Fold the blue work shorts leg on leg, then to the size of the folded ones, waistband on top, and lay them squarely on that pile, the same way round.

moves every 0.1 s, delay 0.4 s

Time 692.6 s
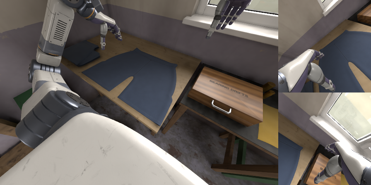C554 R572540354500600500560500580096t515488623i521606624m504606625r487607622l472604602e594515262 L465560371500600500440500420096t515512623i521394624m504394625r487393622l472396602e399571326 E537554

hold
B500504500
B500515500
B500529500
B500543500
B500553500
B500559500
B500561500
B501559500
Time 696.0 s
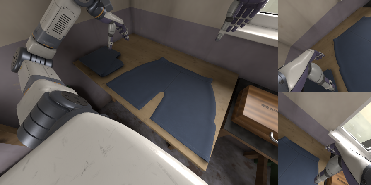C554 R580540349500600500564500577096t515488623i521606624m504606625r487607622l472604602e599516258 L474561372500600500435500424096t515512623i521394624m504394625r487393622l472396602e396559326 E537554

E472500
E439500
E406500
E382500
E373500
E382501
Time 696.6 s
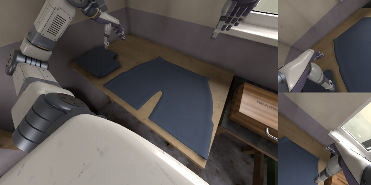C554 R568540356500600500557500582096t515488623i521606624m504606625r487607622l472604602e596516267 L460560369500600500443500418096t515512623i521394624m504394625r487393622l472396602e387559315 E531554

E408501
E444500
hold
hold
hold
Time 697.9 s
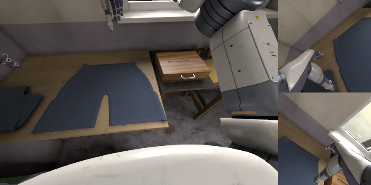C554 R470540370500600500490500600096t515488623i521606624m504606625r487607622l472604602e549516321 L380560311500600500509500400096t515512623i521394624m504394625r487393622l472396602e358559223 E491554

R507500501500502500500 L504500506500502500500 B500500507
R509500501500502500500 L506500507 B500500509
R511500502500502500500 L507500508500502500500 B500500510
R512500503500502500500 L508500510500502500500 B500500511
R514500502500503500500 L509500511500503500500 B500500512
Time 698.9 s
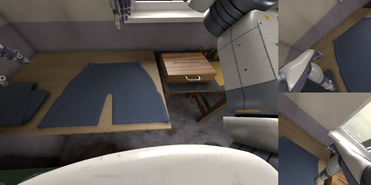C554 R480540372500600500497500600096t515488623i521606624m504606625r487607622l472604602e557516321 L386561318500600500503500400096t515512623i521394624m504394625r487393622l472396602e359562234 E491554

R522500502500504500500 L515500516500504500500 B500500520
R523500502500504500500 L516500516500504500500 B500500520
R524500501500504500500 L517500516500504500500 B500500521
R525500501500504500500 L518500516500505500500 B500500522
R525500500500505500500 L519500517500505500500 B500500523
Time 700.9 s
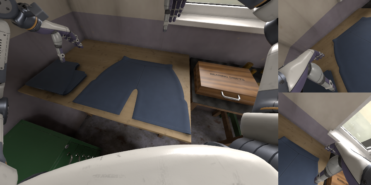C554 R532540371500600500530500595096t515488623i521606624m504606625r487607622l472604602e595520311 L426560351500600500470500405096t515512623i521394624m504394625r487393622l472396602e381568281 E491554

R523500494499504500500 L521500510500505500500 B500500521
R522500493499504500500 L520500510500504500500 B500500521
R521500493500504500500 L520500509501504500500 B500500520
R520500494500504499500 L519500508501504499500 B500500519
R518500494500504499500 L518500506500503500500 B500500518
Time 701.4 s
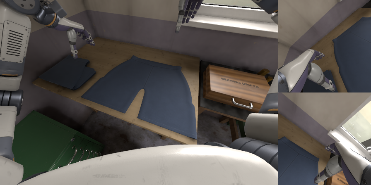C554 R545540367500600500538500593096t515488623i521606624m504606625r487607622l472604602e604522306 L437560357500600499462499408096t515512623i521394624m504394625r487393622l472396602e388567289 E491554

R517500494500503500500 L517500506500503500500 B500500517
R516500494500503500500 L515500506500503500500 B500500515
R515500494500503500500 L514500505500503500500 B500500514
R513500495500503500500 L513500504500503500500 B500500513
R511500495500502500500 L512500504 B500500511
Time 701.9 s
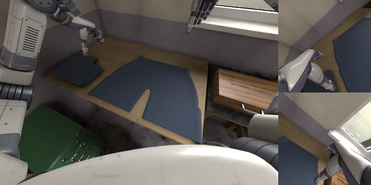C554 R555540364500600500544500590096t515488623i521606624m504606625r487607622l472604602e610524301 L447561361500600500456500410096t515512623i521394624m504394625r487393622l472396602e394566294 E491554

R510500496500502500500 L510500504500502500500 B500500510
R509500496 L509500503 B500500509
R507500497500501500500 L507500502500501500500 B500500507
R505500498500501500500 L505500502500501500500 B500500505
R504500498 L504500502 B500500504
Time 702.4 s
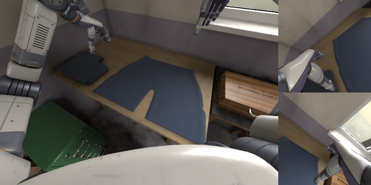C554 R562540361500600501548500588096t515488623i521606624m504606625r487607622l472604602e615525298 L454560363500600500452500413096t515512623i521394624m504394625r487393622l472396602e399565297 E491554

R503500499499501500500 L503500501 B500500503
hold
R500500500500500500500
hold
hold
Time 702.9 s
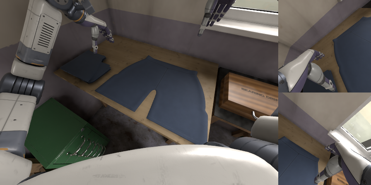C554 R565540360500600500550500587096t515488623i521606624m504606625r487607622l472604602e616526296 L457561364500600500450500413096t515512623i521394624m504394625r487393622l472396602e401565298 E491554

R497501503501498500500 L499503498500503500500
R494503506503496500500t500501500r500498500l500499501 L498506496500506499500t500499500r500502500l500501501
R492504508504494500500t500505502i500497501m500498500 L496509495500508499500t500495502i500503501m500502500
R491504508505494500500t500503501m500496500r500497500l500498501 L496510495500509499500t500497501m500503500r500503500l500502501
R490504509505493500500m500497500 L496510495501510499500m500503500
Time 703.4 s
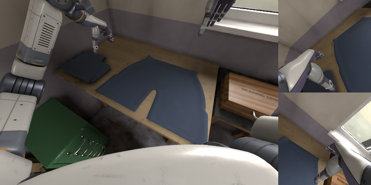C554 R565540361500600501549499587096t515488623i521606624m504606625r487607622l472604602e616526297 L456561364500600500449500414096t515512623i521394624m504394625r487393622l472396602e400565298 E491554

R489505510505492500500t500502500i500497500m500497500r500497500l500498501 L496511494501511499500t500499500i500503500m500504500r500503500l500502501
R489505511506492500500t500505501i500497501m500499500 L496512493500512499500t500495501i500503501m500501500
R489505512507492500500t500502500i500497500m500497500r500497500 L495513493500513499500t500497500i500503500m500503500r500503500
R488506512507491500500t500506501i500496501l500498501 L495514492500513499500t500494501i500504500l500502501
R487507512507491500500t500501500i500497500m500496500r500497500l500501500 L495514492500513499500t500499500m500504500r500503500l500499500
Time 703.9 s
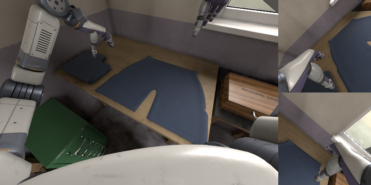C554 R560542365500600508539493592096t515491624i521603625m504603625r488603622l472602603e616527297 L455565361502600501437501423096t515509624i521397625m504397625r488397622l472398603e398569296 E491554

R487506513507491499500t500508501i500498500m500498500l500498501 L495514492501514499500t500493501i500502500l500502501
R487507514507490499500t500501499i500498499m500496500r500497500l500501500 L494515492501515499500t500499499m500504500r500504500l500499500
R486507514507490500500t500507501i500498500l500496502 L494515491500515499500t500494500i500504500m500502500l501504502
R486507514508490500500t500499499i500498499m500496500r500496500l501500500 L495516491500515499500t500501499i500502500m500503500r500504500l501500500
R486507514508489500500t500506500i500497500l501496502 L495516491500515499500t500494500i500504500m500503500r500502500l500505502
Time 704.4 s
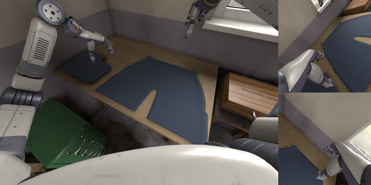C554 R553545373498598521523480595085t515498625i521597626m504598625r488599622l472601604e616531298 L452573357504600501418503442085t515502625i521403626m504402625r488401622l472399604e394576291 E491554

R487507514507489500500t500499499m500497500r500496500l500499501 L494516492500515499500t500500499i500502500m500504500r500503500l500502501
R487507514508490500500t500507500i500495500m500496500r500498500l500495502 L494515492500515499500t500494500i500503500m500502500l500504502
R487507514508490500500t500499500i500498500r500497500 L495516491500515498500t500501500m500503500r500503500l500504502
R486507514508490500500t500506500i500497500l500497501 L495515491500515498500t500495500m500502500
R487507514507490500500t500499500m500497500r500497500l499499501 L495515491500515499500t499500500i500502500m500504500r500504500l500504501
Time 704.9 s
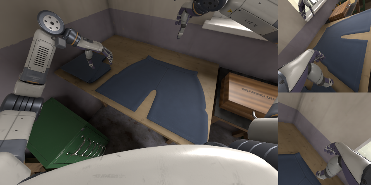C554 R545549380493594533504467594074t515504625i521593626m504594625r488594622l472597606e616535299 L449581352506600500406505467074t515496625i521408626m504406625r488406621l472404606e393581288 E491554

R487507513507490500500t500504500i500497500m500499500 L495514492500514499500t500495500m500501500r500503500
R488507513507491500500t500500499m500497500r500496500l499499500 L495514492500514499500t500499500i500503500m500504500r500504500l500503501
R488507513507491500500t500506500i500497500l500499500 L495514493501513499500t500495500i500501500m500501500
R488506513506491500500t500501500m500496500r500496500l500498500 L495514493501513499500t500488499i500505500m500504500r500503500l500503501
R489506512506492500500t500506500i500496500m500498500 L495512493500512500500t500497500i500501500m500501500e496498498
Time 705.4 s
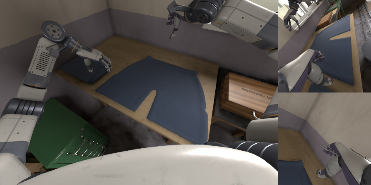C554 R538552388487589544486455588067t515507625i521588626m504589625r488590622l472590609e616539301 L447589347508600499401508494068t515493624i521411626m504410625r488411621l472410608e393584286 E491554

R490505511506492501500t499500500m500496500r500497500l500497500 L496511493500511500500t500491500i500506500m500505500r500503500l500503500e492493497
R491505509506493500500t500506500i500497500m500498500 L496510494500510499500t500505500i500502500m500503500e493494497
R492504509505494500500t499500500i500498500m500496500r500497500l500497500 L497510495500510499500t500503500i500504500m500504500r500504500l500503500e495495498
R492504508504494500500t500505500i500497500m500499500 L497509496500509499500e497497499
R494504507503495500500t500498500i500499500m500498500 L497507496500507499500m500502500l500501500e497497499
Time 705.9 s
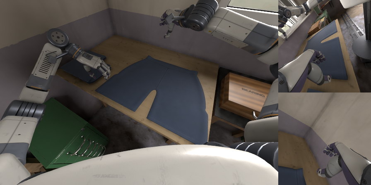C554 R532555395479584551473445579057t515512625i521584625m504585625r488585622l472587609e615543303 L444596344509600498402509517055t515485624i521415626m504414625r488415621l472413610e391585284 E491554

R496502504502497500500 L498504497
hold
hold
hold
hold
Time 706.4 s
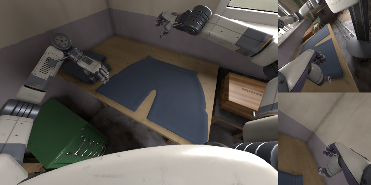C554 R528557399475580554466440573053t515513625i521581625m504582625r488582622l472584609e613545304 L443600341510599497405511530054t515488624i521419626m504418625r488418621l472416610e389583283 E491554

R500500500500500501500
R498501499498500503500
R495501498496500506500e500498500
R492501498494499509500e500497500
R490501497492499512500e499500501
R488502496490500515500e498502502
R485501494487500518500e498502502
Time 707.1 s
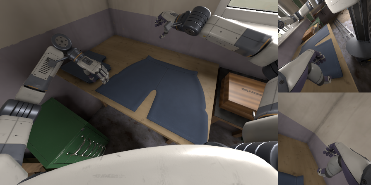C554 R527557398471580552468441574054t515512625i521581625m504582625r488582622l472584609e613545304 L443600341510599497405511530054t515488624i521419626m504418625r488418621l472416609e389583283 E491554

R483499494485500521500e497502503
R482497493483500524500e497503503 L500500500
R481495493481500526500e497503503
R481492494478500529500e497503503
R480488495476501531500e496504504
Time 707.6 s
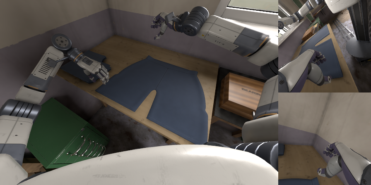C554 R520558396450578538482448584054t515512625i521581625m504582625r488582622l472584609e612545305 L443600341510599497405511530054t515488624i521419626m504418625r488418621l472416609e389583283 E491554

R481486495474502534500e494504505
R483483497472502536500e495504504
R486480500469502538500e494504505
R489476503467503539500e495505505
R492477506465503540500e494506505 Le499495498
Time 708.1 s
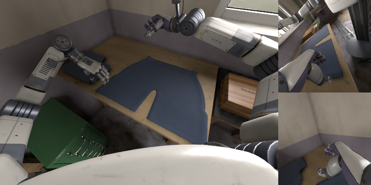C554 R508553391415552512502481598054t515512625i521581625m504582625r488582622l472584609e610547307 L443601341510599497405511530054t515488624i521419626m504418625r488418621l472416609e389583283 E491554

R497476510463503542500e494506506
R501479515461503543500e494507506
R505480520460503544500e493505506
R509483522459503545500e493507505
R513488525458503545500
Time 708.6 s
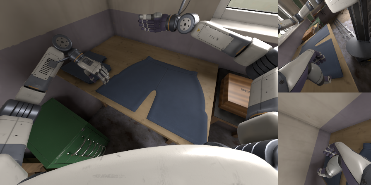C554 R501538393402479507495549587054t515512625i521581625m504582625r488582622l472584609e606550311 L443601341510599497405511530054t515488624i521419626m504418625r488418621l472416609e389583283 E491554

R516495527457503546500
R517502529456503546500
R518509529456503547500
R518515528456503547500
R516522526456502547500
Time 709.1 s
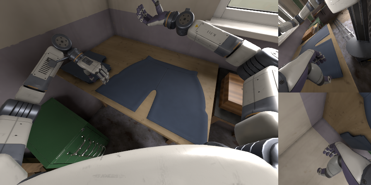C554 R508528407445433549443573537054t515512625i521581625m504582625r488582622l472584609e603554313 L443601341510599497405511530054t515488624i521419626m504418625r488418621l472416609e389583283 E491554

R514526523457503547500
R511531519458504547500
R508534515459504545500e492511504
R504536511459503545500
R501535508461504543500
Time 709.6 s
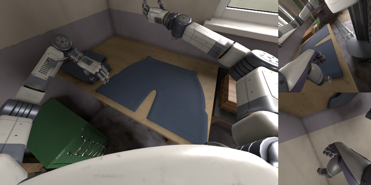C554 R519538423496470595401514501054t515512625i521581625m504582625r488582622l472584609e599556316 L443601341510599497405511530054t515488624i521419626m504418625r488418621l472416609e389583283 E491554

R497535504463505541500
R496534501464506538500
R496532499467506532500
R498530497470507522500
R501528495474507511500
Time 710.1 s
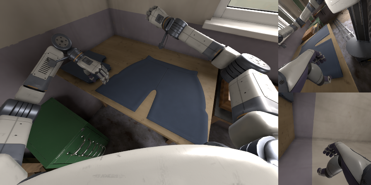C554 R521559429498544590421444525054t515512625i521581625m504582625r488582622l472584609e594561317 L443600341510599497405511530054t515488624i521419626m504418625r488418621l472416609e389583283 E491554

R504525493477506504500
R503523490478504500500
R503521488480502499500e498489502
R501518487483501499500e498488503
R501516486484501499500
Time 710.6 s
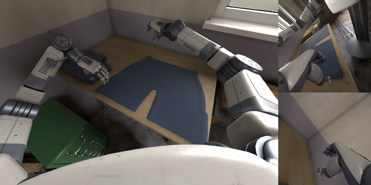C554 R520576426486580558448444565054t515512625i521581625m504582625r488582622l472584609e592561319 L443600341510599497405511530054t515488624i521419626m504418625r488418621l472416609e389583283 E491554

R500512487486500499500
R500509488488500499500
R500507490490500499500e498494501
R500505492493499499500e499493501
R500504494495499500500
